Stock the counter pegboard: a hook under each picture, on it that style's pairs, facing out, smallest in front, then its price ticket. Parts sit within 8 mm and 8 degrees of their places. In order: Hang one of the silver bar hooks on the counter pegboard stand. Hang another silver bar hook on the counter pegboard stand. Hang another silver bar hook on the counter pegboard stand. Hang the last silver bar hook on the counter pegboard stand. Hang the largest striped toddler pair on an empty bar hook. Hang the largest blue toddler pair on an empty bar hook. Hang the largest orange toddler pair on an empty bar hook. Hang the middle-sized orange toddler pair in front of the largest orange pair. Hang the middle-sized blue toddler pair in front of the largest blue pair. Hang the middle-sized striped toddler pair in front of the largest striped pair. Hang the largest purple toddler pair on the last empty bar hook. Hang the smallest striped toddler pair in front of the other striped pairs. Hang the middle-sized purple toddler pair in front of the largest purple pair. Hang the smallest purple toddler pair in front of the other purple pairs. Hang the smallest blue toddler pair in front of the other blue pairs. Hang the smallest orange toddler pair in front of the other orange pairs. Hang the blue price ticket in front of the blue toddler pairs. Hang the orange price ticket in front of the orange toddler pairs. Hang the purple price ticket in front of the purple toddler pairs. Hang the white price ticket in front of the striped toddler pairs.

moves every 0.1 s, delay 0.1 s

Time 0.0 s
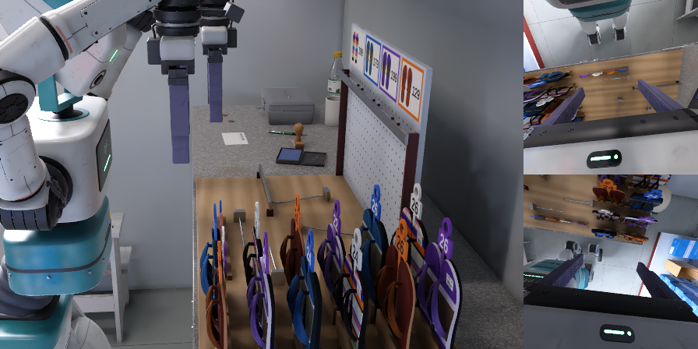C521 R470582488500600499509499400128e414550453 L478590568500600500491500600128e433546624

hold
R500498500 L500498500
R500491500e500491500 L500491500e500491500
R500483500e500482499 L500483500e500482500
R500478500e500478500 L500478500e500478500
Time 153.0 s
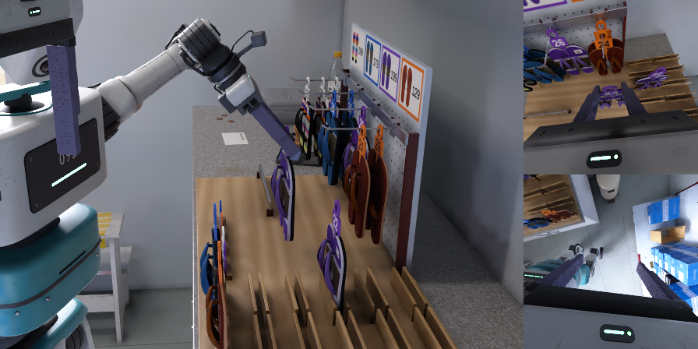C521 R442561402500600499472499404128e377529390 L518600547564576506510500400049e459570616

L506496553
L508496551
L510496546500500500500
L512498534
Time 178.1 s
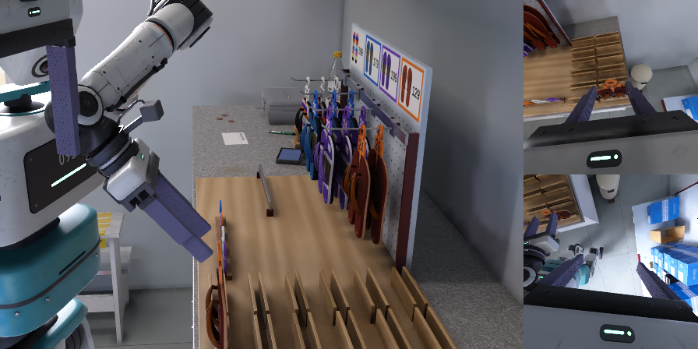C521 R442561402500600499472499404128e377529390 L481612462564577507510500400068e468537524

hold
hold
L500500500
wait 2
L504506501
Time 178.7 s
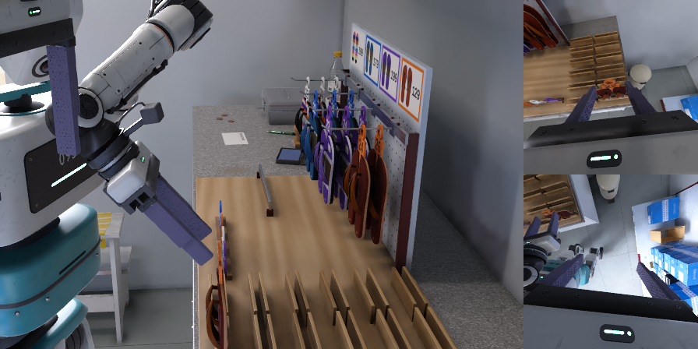C521 R442561402500600499472499404128e377529390 L481612462564577506509500400068e468538523

L508512502
L512517502
L515519502
L513516502
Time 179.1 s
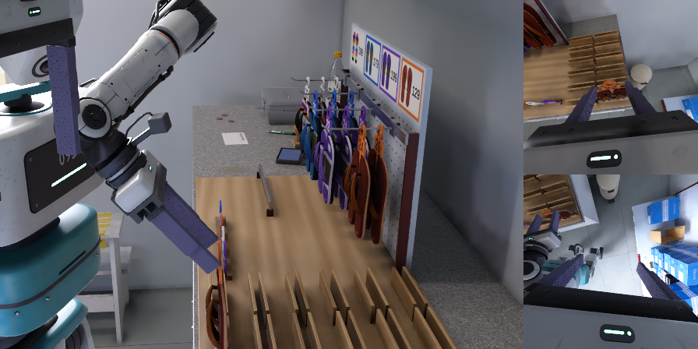C521 R442561402500600499472499404128e377529390 L484617463564577506509500400068e470540523

L509510501
L504505500
L501501500
hold
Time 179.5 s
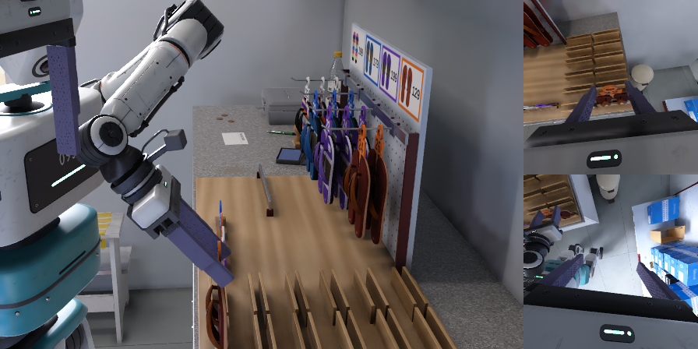C521 R442561402500600499472499404128e377529390 L489622463564577506509500400068e472542523

L500499500500500500477
hold
hold
hold
hold
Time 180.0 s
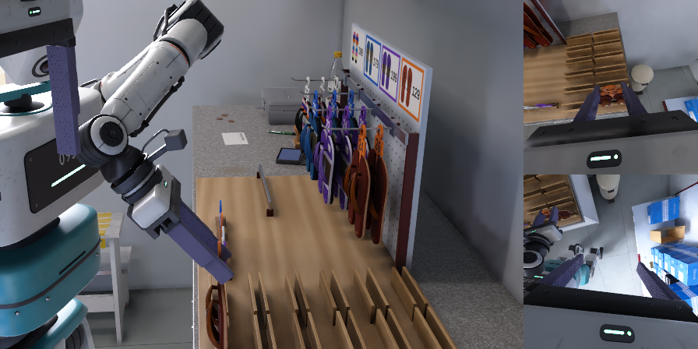C521 R442561402500600499472499404128e377529390 L489622463564577506509500400049e472542524

hold
L500492500500500500495
L500483500
L500476500
L500474501
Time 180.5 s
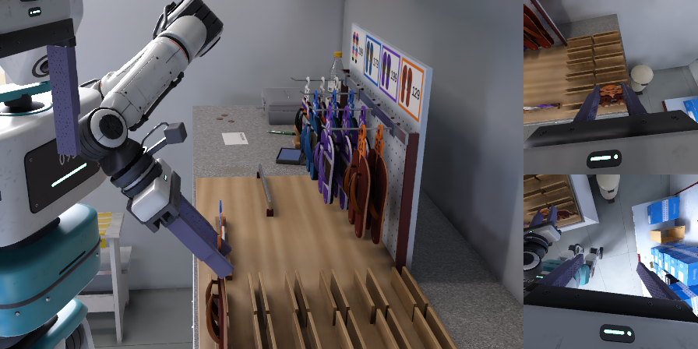C521 R442561402500600499472499404128e377529390 L489618463564577506509500400049e472541525

L503478507
L507485517e500491521
L513490531
L518492542
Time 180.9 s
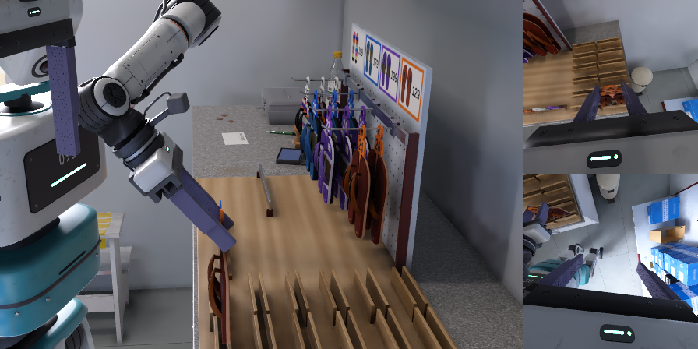C521 R442561402500600499472499404128e377529390 L490609467564577506509500400049e471537531

L521493548
L522494549500500500500
L522494549
L521494549501499500500e498507554
